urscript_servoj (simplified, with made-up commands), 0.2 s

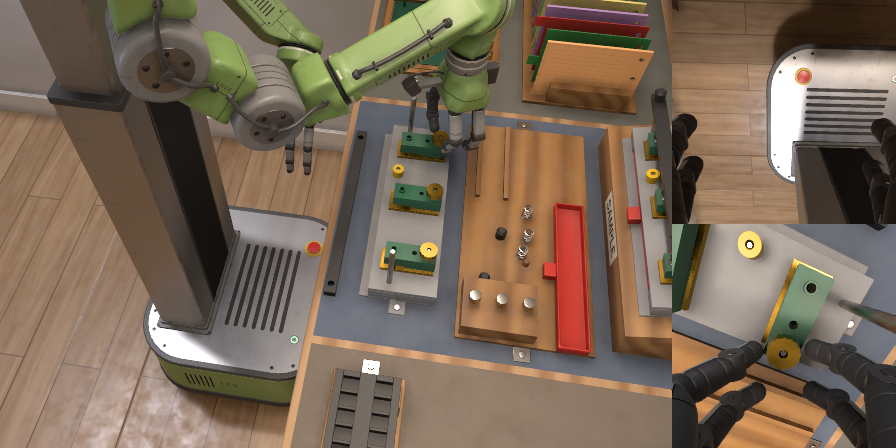R joints -29 -7 34 85 121 147 35, 415 -13 891, 0 0 -100, -42 91 0, 30, tips 18 -23 146, 18 23 146, -18 23 146, -18 -23 147. L joints -22 -32 -9 93 163 61 -85, 127 180 602, 0 0 -100, 0 -100 0, 126, tips 18 74 147, 18 -74 147, -18 -74 147, -18 74 147. Torso joints 777. Base. Camera 357 -750 1692, -10 55 -83, 99 17 -1
right: servoj([-0.5035, -0.1306, 0.5976, 1.4863, 2.1087, 2.5592, 0.6081])
right: rq_move(193)
right: set_thumb([0.018, -0.023, 0.146])
right: set_index([0.018, 0.023, 0.146])
right: set_middle([-0.018, 0.023, 0.146])
right: set_ring([-0.018, -0.023, 0.147])
left: servoj([-0.3759, -0.5554, -0.1501, 1.6206, 2.8530, 1.0715, -1.4833])
left: rq_move(0)
left: set_thumb([0.018, 0.074, 0.147])
left: set_index([0.018, -0.074, 0.147])
left: set_middle([-0.018, -0.074, 0.147])
left: set_ring([-0.018, 0.074, 0.147])
set_torso([0.777])
set_base([0.000, 0.000, 0.0000])

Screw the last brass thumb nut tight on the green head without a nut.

right: servoj([-0.5085, -0.1470, 0.6270, 1.4660, 2.1339, 2.5375, 0.4150])
right: rq_move(212)
right: set_thumb([0.018, -0.018, 0.147])
right: set_index([0.018, 0.019, 0.146])
right: set_middle([-0.018, 0.019, 0.146])
right: set_ring([-0.018, -0.018, 0.147])
set_base([0.000, 0.000, -0.0004])
